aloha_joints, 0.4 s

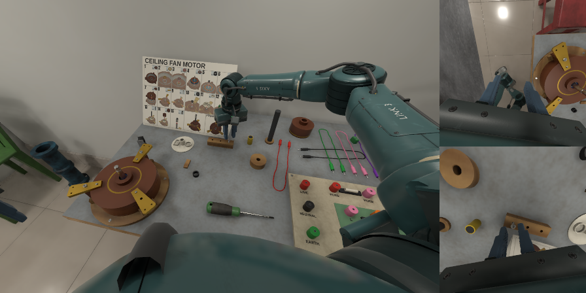R joints 90 33 -105 71 -85 75 -143, 563 -219 63, 0 0 -100, 0 100 0, 21. L joints 132 80 -127 129 -82 89 -89, 331 328 182, 1 0 -100, 70 -71 1, 46. Torso joints 397. Base. Head -18 46. Camera 106 -25 506, 66 -22 -72, -32 -95 0
[2.311, 1.401, -2.220, 2.251, -1.431, 1.558, -1.552, 0.42, 1.566, 0.573, -1.837, 1.237, -1.482, 1.315, -2.487, 0.19, 0.397, 0.000, 0.000, 0.000, -0.321, 0.798]

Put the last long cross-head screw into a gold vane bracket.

[2.308, 1.401, -2.222, 2.250, -1.435, 1.554, -1.552, 0.42, 1.549, 0.558, -1.869, 1.224, -1.484, 1.270, -2.484, 0.19, 0.398, 0.000, 0.000, 0.000, -0.321, 0.797]
